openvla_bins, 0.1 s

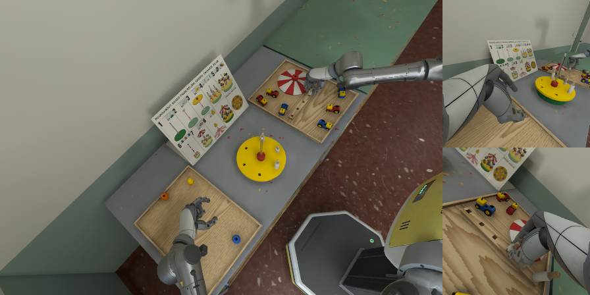R 432 -276 1161, 8 43 90, -89 -37 26, 5, tips 16 34 134, 17 62 135, 7 47 76, -11 44 67. L -37 219 842, 62 -4 78, 42 86 -29, 31, tips 13 -18 134, 17 -84 135, 7 -47 80, -11 -44 71. Base. Camera 1013, -13 -44 -89

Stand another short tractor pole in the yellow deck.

126 127 122 128 127 128 0 128 128 128 128 128 128 128 128 127 128 128 127 128 128 128 128 128 128 78 128 128 128 128 128 128 128 128 128 128 128 128 128 128 128
